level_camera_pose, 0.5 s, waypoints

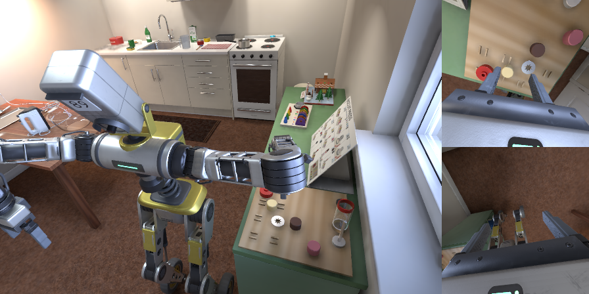R -571 525 378, 0 100 0, -95 0 32, 110. L 169 685 639, 7 100 -1, -22 0 -98, 60. Base. Camera 831, -6 59 81, 100 10 0
R357631344500600500405500532110 L542671410507600499478500402060 B500500500

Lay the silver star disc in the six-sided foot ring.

L537692398500600500452500412060
